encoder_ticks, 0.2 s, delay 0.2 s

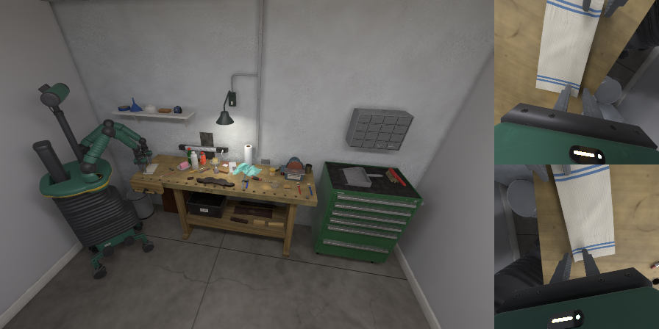R joints -18 40 7 108 -9 33 -23, 448 -24 26, 0 0 -100, 82 -58 0, 27. L joints 5 50 23 91 -25 44 -97, 540 107 26, 0 0 -100, -82 57 0, 27. Torso joints 676. Base. Camera 174 -1995 1163, 54 65 -53, 77 -64 0
1839,2506,2132,3272,1945,2422,1783,27,2107,2621,2307,3080,1761,2550,948,27,676,0,0,2048

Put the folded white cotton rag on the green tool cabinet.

1835,2534,2127,3264,1941,2400,1786,27,2101,2644,2297,3075,1753,2530,953,27,676,0,0,2048
